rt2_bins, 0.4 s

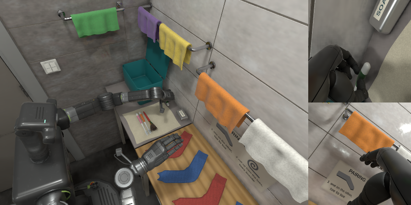R 532 -172 1092, 81 14 -57, 56 8 82, 96, tips 15 -12 123, 21 106 124, 4 106 125, -13 107 122, -28 104 102. L 760 242 874, 9 49 -86, -98 18 0, 3, tips 18 -33 106, 18 -58 108, 6 -44 67, -9 -41 60, -21 -40 54. Base. Camera 310 -476 1755, 30 61 -73, 90 -44 0

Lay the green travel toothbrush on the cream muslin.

0 128 128 128 128 128 128 0 128 128 128 128 128 128 128 128 128 128 128 128 128 128 128 123 91 132 128 128 128 255 128 128 128 128 128 128 128 128 128 128 128 128 128 128 128 128 128 128
